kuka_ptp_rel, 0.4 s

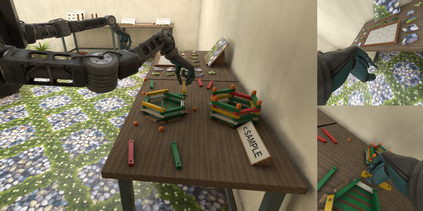R joints 79 20 -72 62 39 -84 69, 737 -167 935, 0 0 -100, 87 -50 0, 11, tips 15 33 124, 23 58 125, 6 59 125, -10 43 55. L joints 82 57 -71 42 81 -58 -5, 673 641 953, 0 -1 -100, -98 -22 0, 28, tips 14 -25 125, 23 -68 125, 6 -68 125, -10 -40 66. Torso joints 267. Base. Camera 290 -913 1280, 34 81 -48, 92 -39 -1

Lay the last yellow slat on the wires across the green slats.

R: PTP_REL {A1 -0.97, A2 -0.36, A3 -0.63, A4 0.15, A5 -1.51, A6 -0.34, A7 2.19}
R: GRIP(0.0)
L: PTP_REL {A1 0.01, A2 -0.07, A3 0.01, A4 -0.13, A5 0.02, A6 0.02, A7 -0.07}
